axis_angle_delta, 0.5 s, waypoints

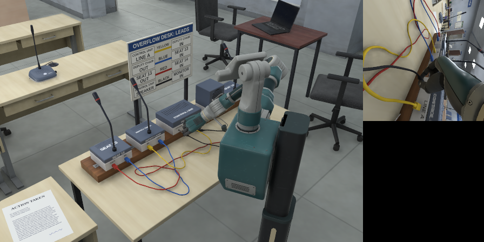R 429 -409 66, 57 -25 -78, 40 91 0, 2, tips 15 35 124, 16 58 126, 7 45 63, -10 43 55, -22 42 50. Base. Camera -131 993 1128, 32 -77 -55, -92 -39 0

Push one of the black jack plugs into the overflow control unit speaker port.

position: 0.5 -0.2 -0.1; rotation: 0.16 -0.26 -0.95 1.6; gripper: 0.0; thumb: 0.2 1.3 -0.4; index: 0.2 -1.2 -0.4; middle: 0.0 0.0 0.0; ring: 0.0 -0.1 0.0; little: 0.0 0.0 0.0
base: 0.0 0.0 0.0
